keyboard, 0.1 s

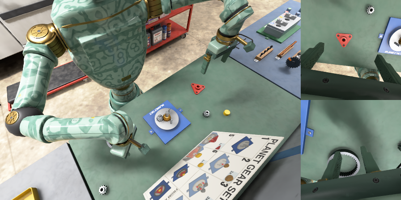R -107 579 157, 1 100 0, -29 0 -96, 41. L 254 450 466, 0 100 0, -84 0 -54, 110. Base. Camera 690, -4 84 55, 100 4 0

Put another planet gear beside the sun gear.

R> a16 f3 s19 e4
